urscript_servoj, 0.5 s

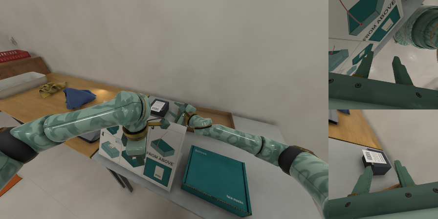R joints 48 46 -58 108 0 -39 33, 626 -171 942, 92 33 -21, 38 -59 71, 48. L joints 86 16 -77 113 132 -131 45, 374 19 961, -5 1 -100, -99 14 5, 42. Torso joints 292. Base. Head -12 40. Camera 168 -18 1337, 75 -16 -64, -21 -98 0
servoj([0.8308, 0.8054, -1.0152, 1.8785, -0.0046, -0.6858, 0.5705]) # right
rq_move(143) # right
servoj([1.4975, 0.2754, -1.3430, 1.9701, 2.3037, -2.2816, 0.7794]) # left
rq_move(158) # left
set_torso([0.292])
set_base([0.000, 0.000, 0.0000])
set_head([-0.2091, 0.6981])

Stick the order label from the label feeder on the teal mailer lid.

servoj([0.9110, 0.6043, -1.1135, 1.6366, -0.0811, -0.7370, 0.4359]) # right
rq_move(159) # left
set_base([0.000, 0.000, -0.0003])
